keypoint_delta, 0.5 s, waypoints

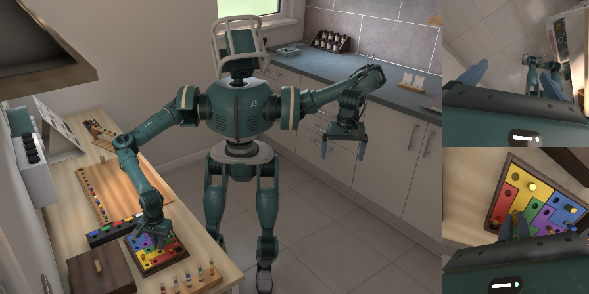R -269 952 925, 0 100 0, -95 -1 31, 11. L 383 658 1021, 0 100 0, -99 0 14, 110. Base. Camera 1013, -2 51 86, 100 4 0

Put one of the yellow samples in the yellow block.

R500507500496501501504501498 L500500500 B500500500
